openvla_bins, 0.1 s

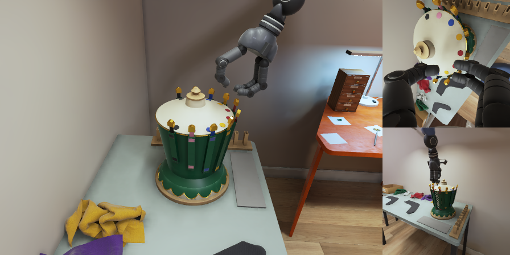R 113 -110 726, -48 79 37, 85 33 41, 27, tips 0 -25 159, 15 24 160, -15 24 160. Base. Camera 619, 3 -85 -52

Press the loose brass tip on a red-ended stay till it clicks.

128 128 128 128 128 128 45 128 128 128 128 128 128 128 128 128 128 128 128
